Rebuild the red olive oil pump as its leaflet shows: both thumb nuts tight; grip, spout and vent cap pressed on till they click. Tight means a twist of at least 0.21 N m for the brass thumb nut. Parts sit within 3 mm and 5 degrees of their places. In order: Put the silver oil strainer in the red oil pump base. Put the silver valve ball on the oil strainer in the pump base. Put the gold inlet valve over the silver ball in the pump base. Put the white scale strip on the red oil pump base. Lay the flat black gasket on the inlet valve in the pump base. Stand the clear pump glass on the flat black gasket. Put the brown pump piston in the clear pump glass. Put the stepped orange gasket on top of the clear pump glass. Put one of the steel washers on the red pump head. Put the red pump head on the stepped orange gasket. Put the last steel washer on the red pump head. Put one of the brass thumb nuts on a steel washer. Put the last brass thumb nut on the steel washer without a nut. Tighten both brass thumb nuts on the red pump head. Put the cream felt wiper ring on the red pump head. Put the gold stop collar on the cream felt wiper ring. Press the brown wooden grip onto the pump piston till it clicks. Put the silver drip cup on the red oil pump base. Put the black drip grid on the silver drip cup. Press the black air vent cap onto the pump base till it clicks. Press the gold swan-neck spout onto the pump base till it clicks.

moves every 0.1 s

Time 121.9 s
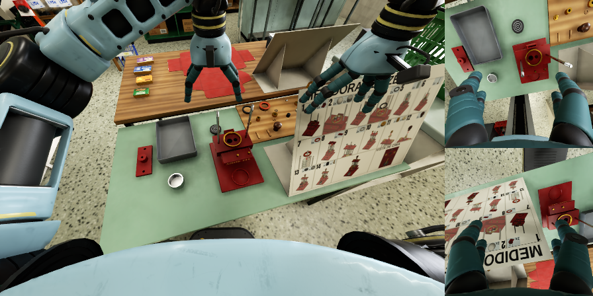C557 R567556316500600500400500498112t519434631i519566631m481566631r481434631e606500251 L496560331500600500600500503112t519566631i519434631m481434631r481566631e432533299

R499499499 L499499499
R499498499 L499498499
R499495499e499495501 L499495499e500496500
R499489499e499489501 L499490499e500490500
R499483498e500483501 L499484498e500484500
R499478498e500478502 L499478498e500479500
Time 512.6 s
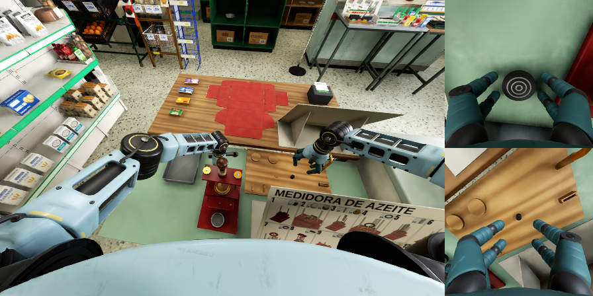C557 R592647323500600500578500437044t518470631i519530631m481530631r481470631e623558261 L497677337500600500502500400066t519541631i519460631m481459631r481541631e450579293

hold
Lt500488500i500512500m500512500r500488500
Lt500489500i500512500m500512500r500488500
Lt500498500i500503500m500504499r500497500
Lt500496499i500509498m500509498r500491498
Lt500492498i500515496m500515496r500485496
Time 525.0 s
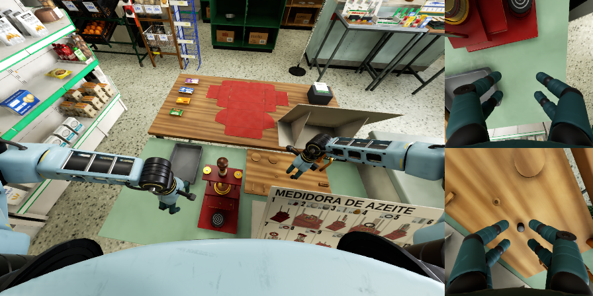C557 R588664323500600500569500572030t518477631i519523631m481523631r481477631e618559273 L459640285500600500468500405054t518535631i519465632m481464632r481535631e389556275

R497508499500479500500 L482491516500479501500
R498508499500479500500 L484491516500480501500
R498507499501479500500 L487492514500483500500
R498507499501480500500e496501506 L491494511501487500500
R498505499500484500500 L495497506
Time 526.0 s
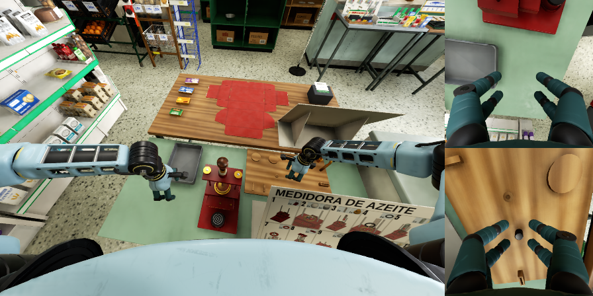C557 R587668323500600500532500595030t518477631i519523631m481523631r481477631e615560276 L452636293500600499499499400054t518535631i519465632m481464632r481535631e385554269

hold
hold
L500500499
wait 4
L500500499
hold
hold
R500506500
R500512500
R499516499
R499515499
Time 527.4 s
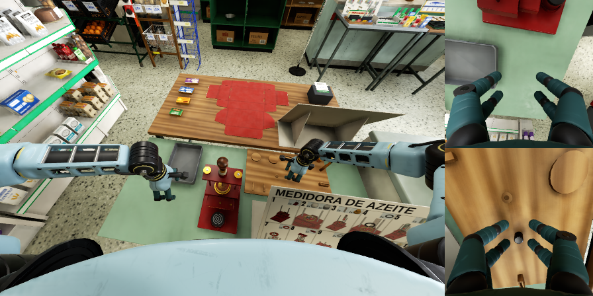C557 R587672323500600500532500595030t518477631i519523631m481523631r481477631e614562277 L452636293500600499499499400054t518535631i519465632m481464632r481535631e385554270

R500510499
R500504499
hold
hold
hold
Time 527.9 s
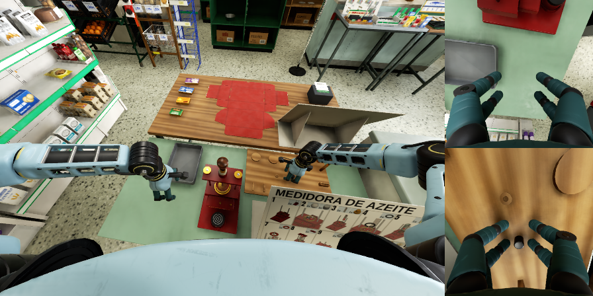C557 R587675323500600500532500595030t518477631i519523631m481523631r481477631e613563278 L452636293500600499499499400054t518535631i519465632m481464632r481535631e385554270

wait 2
R500499499500499500500t500505500i500495500m500495500r500505500
hold
Rt500505500i500495500m500495500r500505500
Rt500505500i500495500m500495500r500505500
Rt500505500i500495500m500495500r500505500
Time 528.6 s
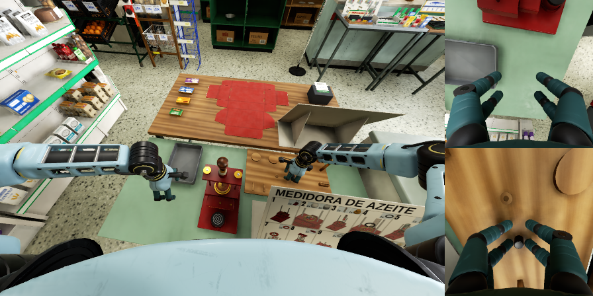C557 R587674323500600500531500595017t518484631i519517631m481517631r481483631e613563278 L452636293500600499499499400054t518535631i519465632m481464632r481535631e385554270

Rt500505500i500495500m500495500r500505500
Rt500505500i500495500m500497500r500501500
Rt500501499i500498499m500498499r500502499
Rt500503498i500495497m500493497r500507497
Rt500506497i500490495m500487495r500513495
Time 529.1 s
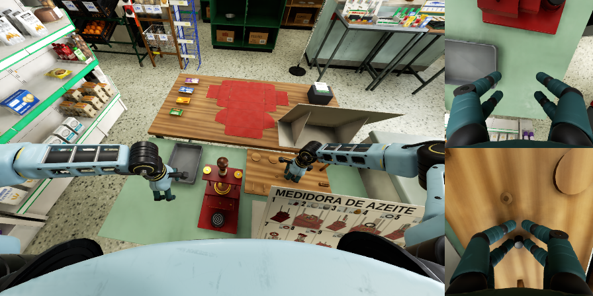C557 R587674323500600500531500595006t518489630i519511630m481515631r481485631e613563278 L452636293500600499499499400054t518535631i519465632m481464632r481535631e385554270

R499496499t500509497i500486494m500483493r500517493
R499493499
R500490500t500504498i500493497
R500490500m500484493
hold
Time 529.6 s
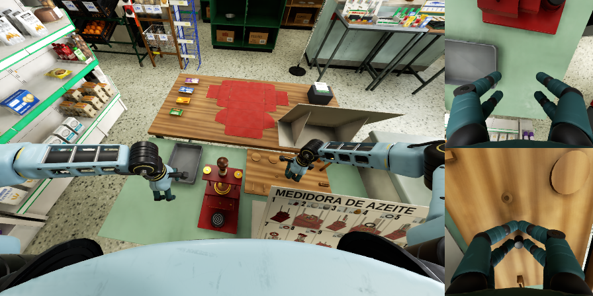C557 R586671323500600500531500595000t518493629i519505628m481514631r481485631e614562277 L452636293500600499499499400054t518535631i519465632m481464632r481535631e385554270

hold
hold
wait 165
R493488497500498500500 L500500499501496500500
R485476495500496500500e507493492 L500500499501491500500
R476462493500493500500 L500499499500486500500
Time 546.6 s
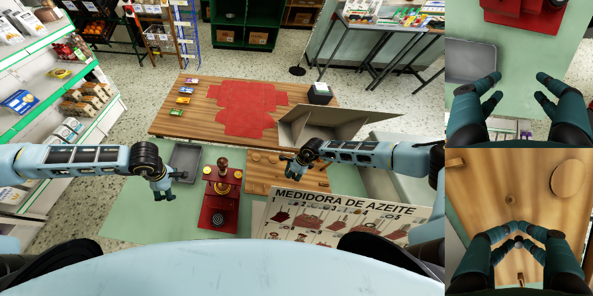C557 R584668322500600500529500596000t518493628i519505628m481514631r481485631e615560275 L452636293500600500503500400054t518535631i519465632m481464632r481535631e385554269

R471454492500491500500 L500499498500482500500
R467448491500489500500 L500499499500480500500
R466446491500489500500 L499500499500479500500
R465446491499489500500 L499500499500479500500
R465446491499489500500 L499500499500478500500
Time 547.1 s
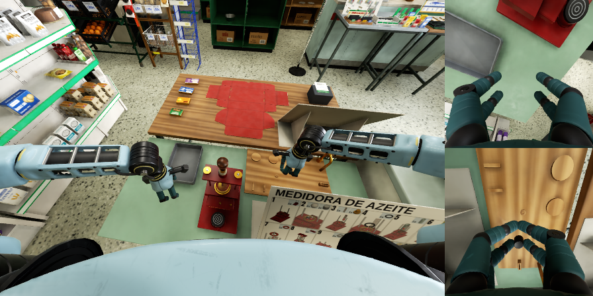C557 R571646319500600501514499599000t518493628i519505628m481514631r481485631e619554272 L452636293500600500533500406054t518535631i519465632m481464632r481535631e385555269

R464445490499488500500 L500499499500478500500
R465445490499488500500 L500499499500479500500
R464446489499488500500e494481510 L500499499501479500500
R463447488499487500500e489480515 L500500499501479500500
R461449485499485500500 L500500499500479500500
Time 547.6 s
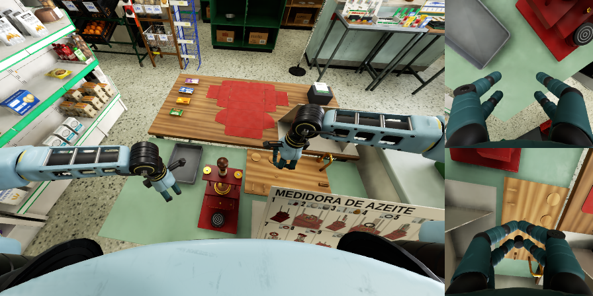C557 R555622315500600501496499600000t518493628i519505628m481514631r481485631e617546275 L452636293500600500563500422054t518535631i519465632m481464632r481535631e384556269

R459452481499483500500 L500500499500479500500
R457456477499481500500 L500499499500479500500
R456460474499479501500 L500499499500479500500e500500500
R456465471499478501500 L500499499500479500500
R456470469499477501500 L500499499500481500500
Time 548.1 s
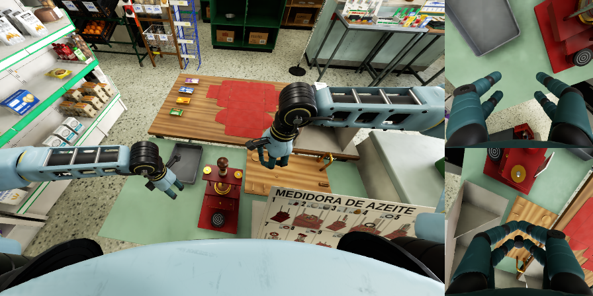C557 R536602305500600501467499594000t518493628i519505628m481514631r481485631e609538283 L453636293500600500584500447054t518535631i519465632m481464632r481535631e385557268

R458478467499477500500 L500500499500484500500
R460485466500477500500 L500500499500488500500
R462493463500477501500e466488521
R464500461499477501500 L500499499501497500500
R466507460499477501500
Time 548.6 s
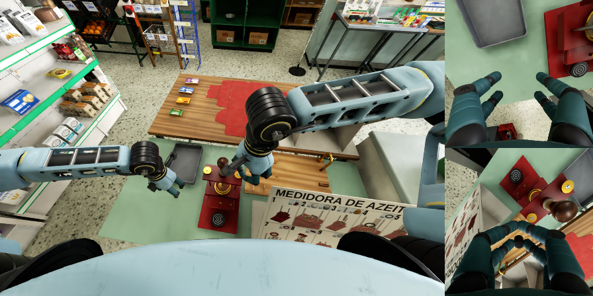C557 R519597290500600501437499577000t518493628i519505628m481514631r481485631e594532294 L453636293500600500592500462054t518535631i519465632m481464632r481535631e385557268

R468514460499477500500
R472523464499477501500
R477532469499478501500
R486539480499482501500
R494542490500486501500
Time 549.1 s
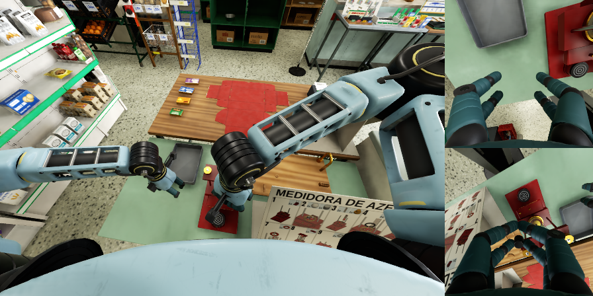C557 R507608276501600500415501552000t518493628i519505628m481514631r481486631e577536302 L453636293500600500592500462054t518535631i519465632m481464632r481535631e385557268

R500542497500489501500
R503541500500490501500
R504540501500491501500e496518502
R504540501500491501500e497516502
R504540502500492501500
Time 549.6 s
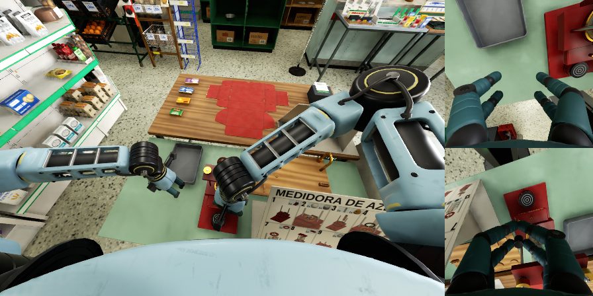C557 R507626276500600500408500538000t518493628i519505628m481514631r481486631e573545303 L453636293500600500592500462054t518535631i519465632m481464632r481535631e384557268

R504539502500492500500
R504539502500492500500
R504538502501492500500
R503535501501493501500
R503530501501494501500
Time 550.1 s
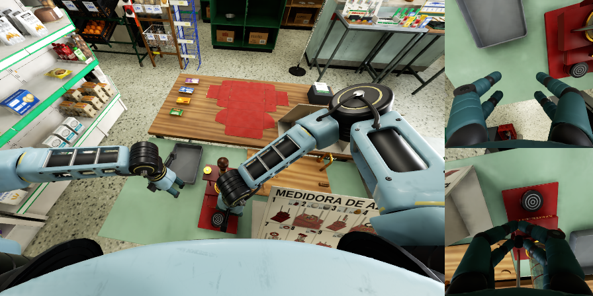C557 R509644277500600500404500527000t518493628i519505628m481514631r481486631e571554304 L453636293500600500592500462054t518535631i519465632m481464632r481535631e385557268

R503519501500496500500
hold
hold
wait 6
R501500499
L502499499
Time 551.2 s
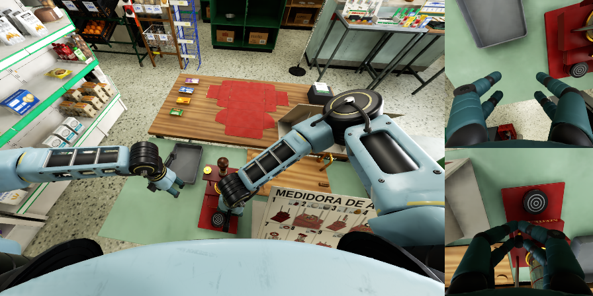C557 R509649278500600500403500523000t518493628i519505628m481514631r481486631e570556303 L453636293500600500592500462054t518535631i519465632m481464632r481535631e385557268

hold
hold
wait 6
Re496491502
Re484480503
Re477469504
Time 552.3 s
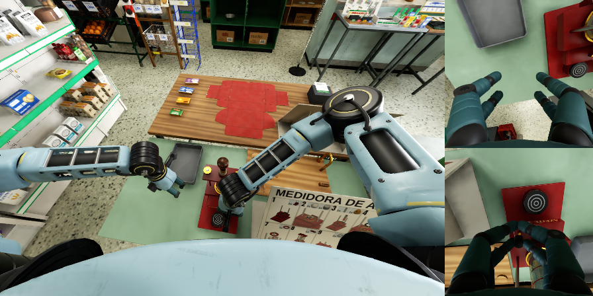C557 R509649278500600500403500523000t518493628i519505628m481514631r481486631e568553304 L453636293500600500592500462054t518535631i519465632m481464632r481535631e385557268

Re472465502
hold
hold
L501499499
hold
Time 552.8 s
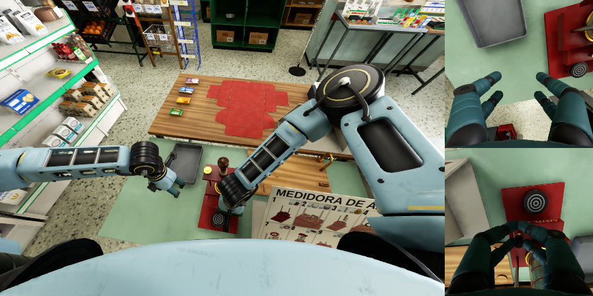C557 R509649278500600500403500523000t518493628i519505628m481514631r481486631e561545304 L453636293500600500592500462054t518535631i519465632m481464632r481535631e385557268

hold
hold
hold
hold
R501504500501500501500
R502508501
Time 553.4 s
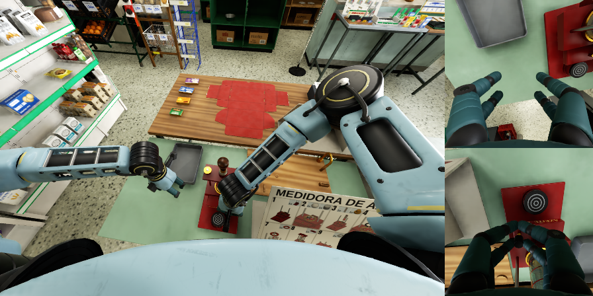C557 R509650278500600500403500523000t518493628i519505628m481514631r481486631e561545304 L453636293500600500592500462054t518535631i519465632m481464632r481535631e385557268

R502511501502500501500
R501511501
hold
R501503499501500500500
hold
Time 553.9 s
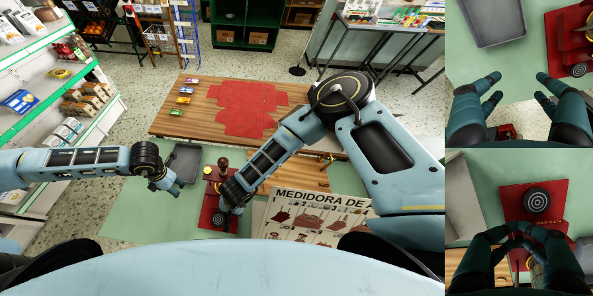C557 R510653278499600502403499523000t518493628i519505628m481514631r481486631e560548304 L453636293500600500592500462054t518535631i519465632m481464632r481535631e385557268

R501500499
hold
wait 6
R501502499
R501504499
R501505499
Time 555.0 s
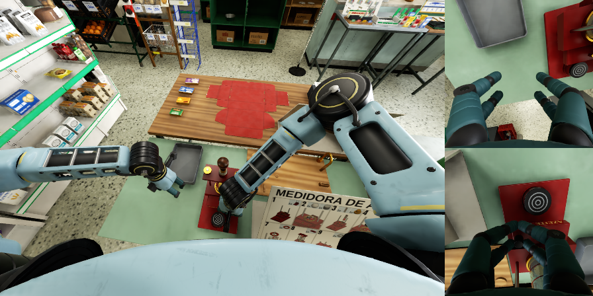C557 R509654279500600502403499523000t518493628i519505628m481514631r481486631e560548305 L453636293500600500592500462054t518535631i519465632m481464632r481535631e385557268

R501505499
hold
hold
hold
hold
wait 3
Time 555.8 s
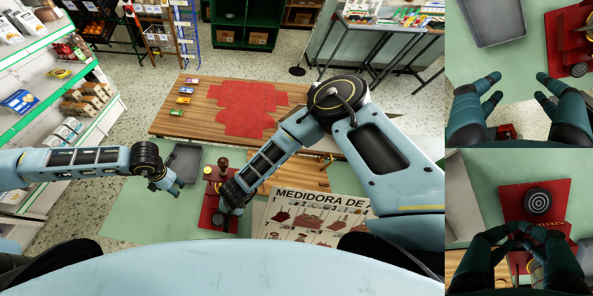C557 R509655279499600502403499523000t518493628i519505628m481514631r481486631e560549305 L453636293500600500592500462054t518535631i519465632m481464632r481535631e385557268

hold
hold
R501503499t500506497i500491495m500481491r500519491
R501506499t500510495i500484491m500474487r500526487
R501508499t500511494i500483490m500473486r500527486
R501507499t500511494i500483490m500472485r500527485
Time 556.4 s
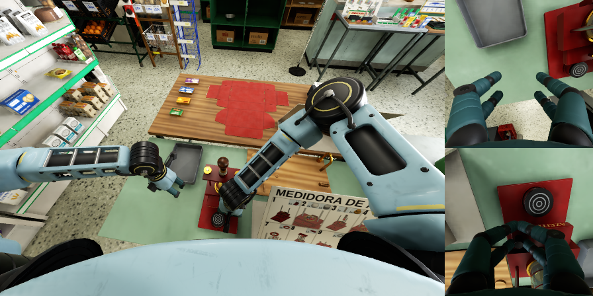C557 R509657279499600503403499523000t518494628i519504627m481513631r481486630e559550305 L453636293500600500592500462054t518535631i519465632m481464632r481535631e385557268

R501507499
R501508500t500511494i500483490r500527485e504509500
Rt500512494i500482489m500472484r500528485
Rm500471484r500529485
Rt500513493i500481488m500471483r500530484
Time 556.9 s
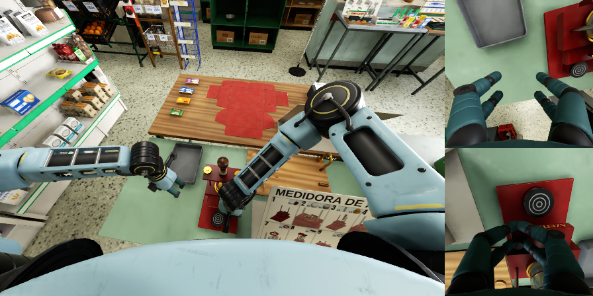C557 R509658279500600503403499523000t518494628i519504627m481513630r481486630e560552305 L453636294500600500592500462054t518535631i519465632m481464632r481535631e385557269

Rm500470483r500530483
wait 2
R502505500i500480487
Re506510499
R502506500r500531483
hold
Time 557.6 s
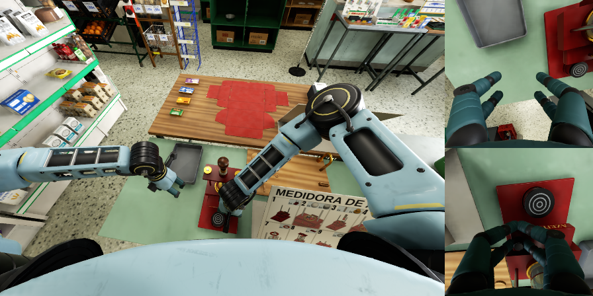C557 R509658279500600503403499523000t518494628i519504627m481513630r481486630e561554305 L453636294500600500592500462054t518535631i519465632m481464632r481535631e385557269

hold
R502505500
R502503500
R502501500
R502499499
R502497499
hold
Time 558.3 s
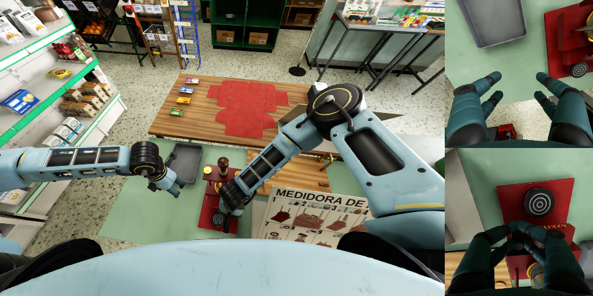C557 R510658278500600502403499523000t518494628i519504627m481514630r481487630e562554304 L453636293500600500592500462054t518535631i519465632m481464632r481535631e385557268

Ri500481488r500530483
Rr500529483
R501498500m500470483r500529484
Rt500512494i500482489r500528484
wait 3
Rt500509495i500486491m500474486r500525487
Rt500499499i500498498m500487494r500512494
Rt500489502i500512503m500502499r500497499
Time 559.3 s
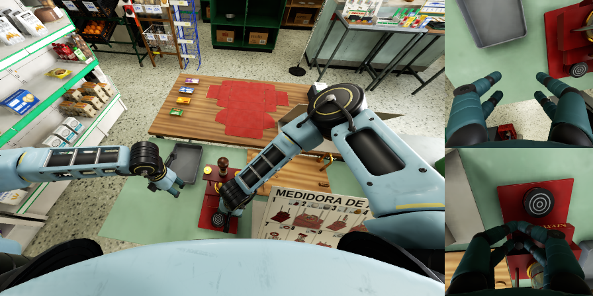C557 R510657278499600502403499523000t518492628i519505627m481515631r481486630e562554304 L453636293500600500592500462054t518535631i519465632m481464632r481535631e385557268

Rt500486503i500517504m500507500r500493500
Rm500507500r500492501
Rm500506500
Rm500502501r500497501
hold
Rm500499500r500501500
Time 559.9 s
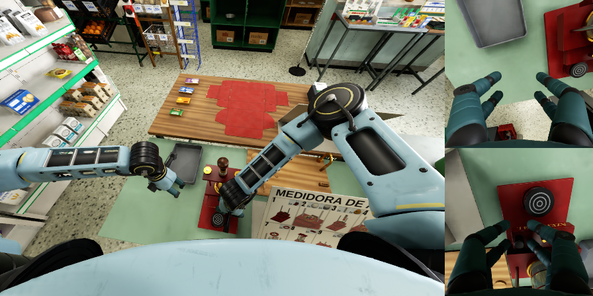C557 R509657279500600502403499523026t518479631i519521631m481521631r481479631e562553304 L453636293500600500592500462054t518535631i519465632m481464632r481535631e385557268

Rr500501500
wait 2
R500490499
R500480498
R499466497500501500500
R499456496500502500500
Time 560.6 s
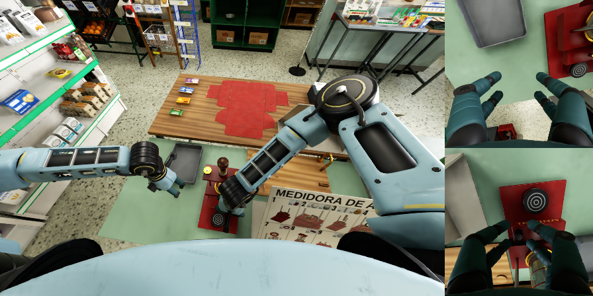C557 R509649278499600502403499524026t518479631i519521631m481521631r481479631e563549304 L453636293500600500592500462054t518535631i519465632m481464632r481535631e385557268

R497447495499503500500
R496443495499504500500
R495441494499504500500
R495440494499504499500
R496439494499504499500
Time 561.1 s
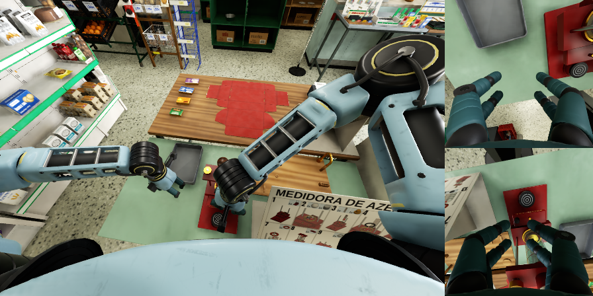C557 R507626276499600502404499529026t518479631i519521631m481521631r481479631e568534302 L453636293500600500592500462054t518535631i519465632m481464632r481535631e385557268

R498439497499506499500
R507440505499514500500
R517444516499523500500
R529452526499532500500e551481476
R537461534499539500500e554487472
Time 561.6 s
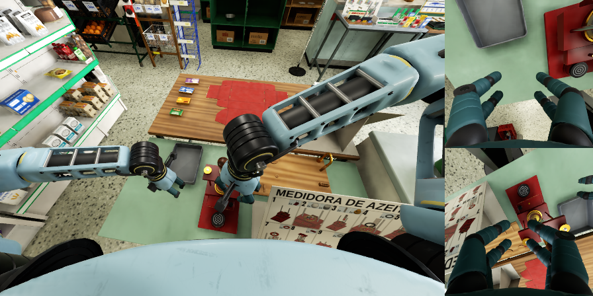C557 R513599282499600501418499557026t518479631i519521631m481521631r481479631e583522295 L453636293500600500592500462054t518535631i519465632m481464632r481535631e385557268

R542471536499544500500e552494470
R543480535499546499500e546500471
R543490530499547499500e540504473
R541498527500548499500
R541506522500548499500
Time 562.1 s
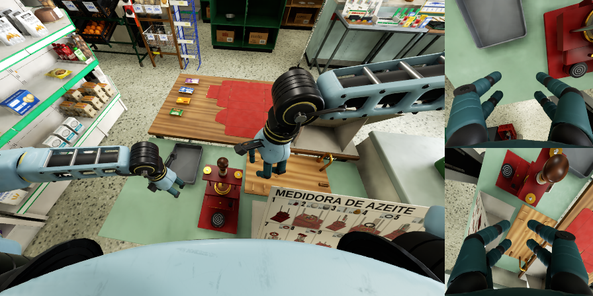C557 R531593297499600500475500597026t518479631i519521631m481521631r481479631e604522282 L453636293500600500592500462054t518535631i519465632m481464632r481535631e385557268

R540512520500548499500
R540516517500547499500
R540518517500547499500e523514478
R540518516500548499500
R539518516500548499500
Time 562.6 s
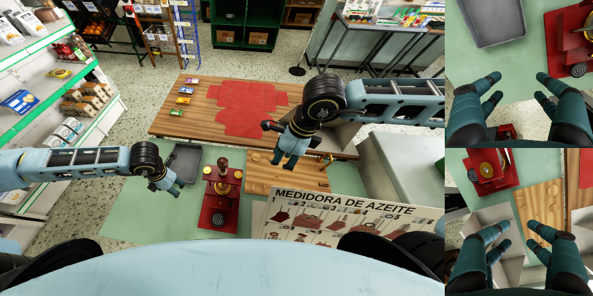C557 R547599304498600500539501592026t518479631i519521631m481521631r481479631e616529272 L453636293500600500592500462054t518535631i519465632m481464632r481535631e384557268

R539518515500548498500
R539519515500547498500e516522482
R540519516500547499500
R540519516500548499500
R540519516500548499500
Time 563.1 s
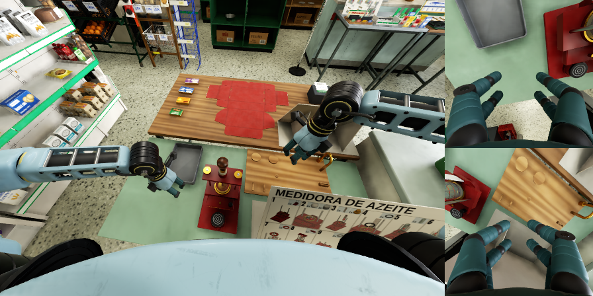C557 R566608313499600499593501536026t518479631i519521631m481521631r481479631e623538264 L453636293500600500592500462054t518535631i519465632m481464632r481535631e384557268

R541519516500548499500
R543520516500548499500
R546521517500547498500
R551523518500547498500
R554524519501547499500
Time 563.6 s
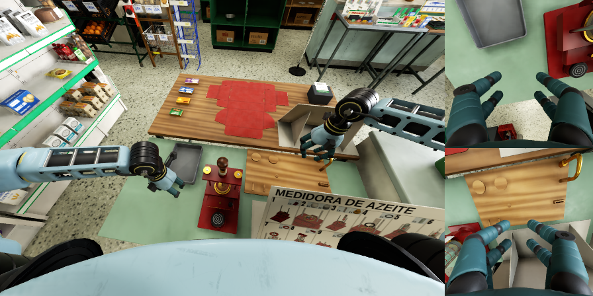C557 R583616320499600499596501472026t518479631i519521631m481521631r481479631e625544258 L453636293500600500592500462054t518535631i519465632m481464632r481535631e384557268

R555524517501547499500
R553523516500546499500
R547521514500546499500
R539520513500547498500
R532518511500547498500
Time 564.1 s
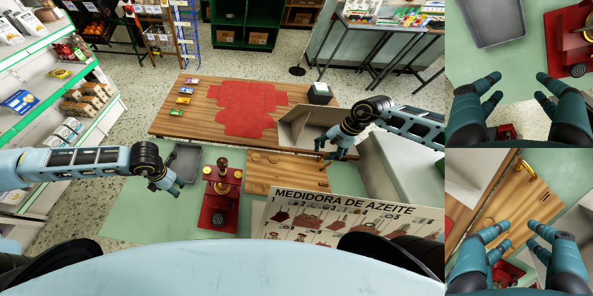C557 R606627328499600499547500412026t518479631i519521631m481521631r481479631e626547258 L453636293500600500592500462054t518535631i519465632m481464632r481535631e384557268

R528517510500548498500
R524516509501547499500
R522515509501547499500
R520514508501547499500
R519514508500547499500
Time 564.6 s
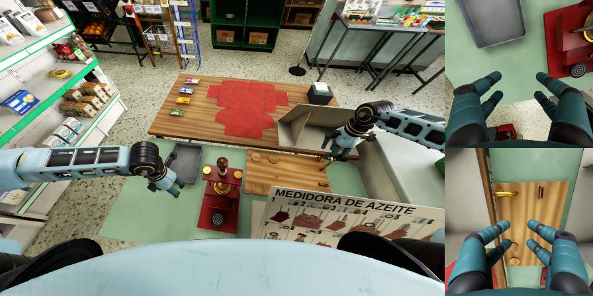C557 R617634333499600500476500403026t518479631i519521631m481521631r481479631e624548262 L453636293500600500592500462054t518535631i519465632m481464632r481535631e384557268

R517514507500547499500
R516513508500547499500
R517513508500547499500
R517513508501546499500
R517513507501546500500
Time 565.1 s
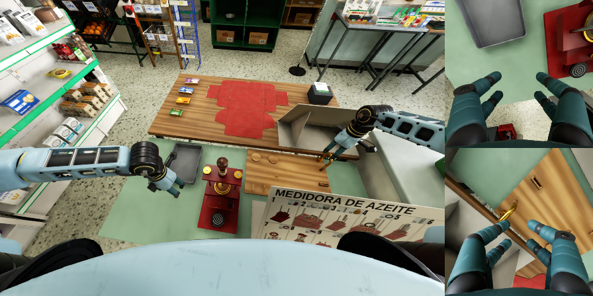C557 R625641337500600500417499444026t518479631i519521631m481521631r481479631e621551268 L453636293500600500592500462054t518535631i519465632m481464632r481535631e384557268

R516513507500546500500
R516513507500545499500
R515512507500543499500
R513510506500536499500
R509507504501527499500
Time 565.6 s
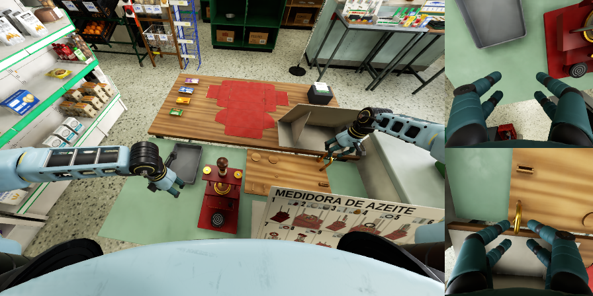C557 R632646340499600499400499505026t518479631i519521631m481521631r481479631e617555274 L453636293500600500592500462054t518535631i519465632m481464632r481535631e384557268

R505503502501515499500
hold
R500499499500502500500
hold
hold
hold
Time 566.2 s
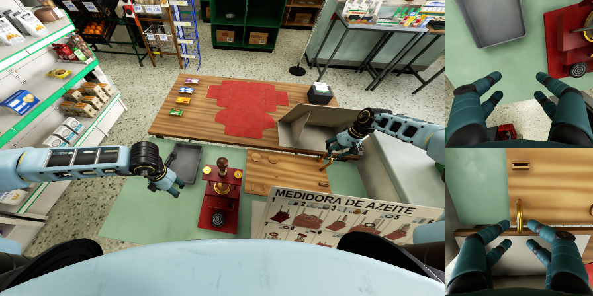C557 R633647341500600500401500515026t518479631i519521631m481521631r481479631e617556275 L453636293500600500592500462054t518535631i519465632m481464632r481535631e384557268

hold
hold
hold
R498499498
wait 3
R499505498
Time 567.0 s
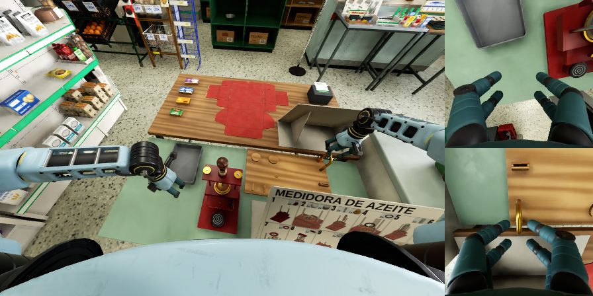C557 R632647340500600500401500515026t518479631i519521631m481521631r481479631e617555275 L453636293500600500592500462054t518535631i519465632m481464632r481535631e384557268

R498512497500501500500
R498518497
R498519498
R499518498
R498516498
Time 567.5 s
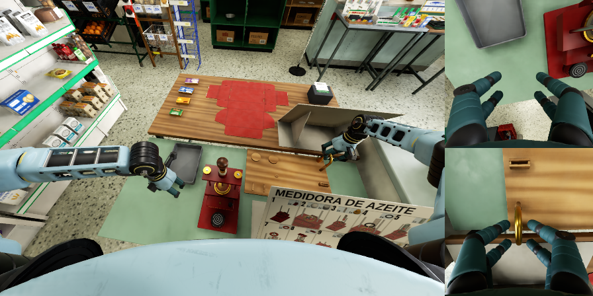C557 R632655340499600499401499516026t518479631i519521631m481521631r481479631e615559277 L453636293500600500592500462054t518535631i519465632m481464632r481535631e384557268

hold
R499504499
R499500499
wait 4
R500499500
hold
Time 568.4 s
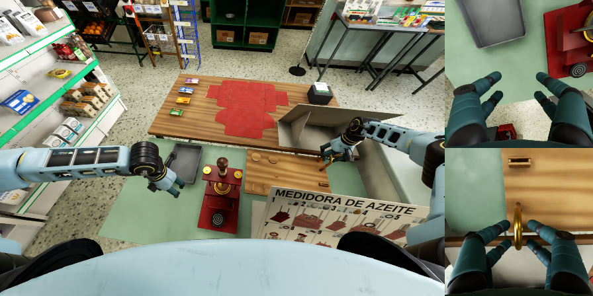C557 R632657340500600500401500516026t518479631i519521631m481521631r481479631e614561277 L453636293500600500592500462054t518535631i519465632m481464632r481535631e384557268

R500499500
hold
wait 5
Rt500504500i500496500m500496500r500505500
R499499499500499500500
Rt500505500i500496500m500496500r500505500
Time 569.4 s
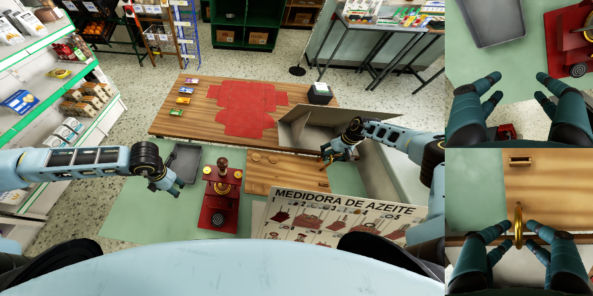C557 R632657340500600500401500516021t518482631i519519631m481518631r481482631e613561278 L453636293500600500592500462054t518535631i519465632m481464632r481535631e384557268

R499499499500500500500t500505500i500496500m500496500r500505500
Rt500504500i500496500m500496500r500505500
Rt500505500i500496500m500496500r500505500
Rt500505500i500496500m500496500r500505500
Rt500505500i500496500m500496500r500505500
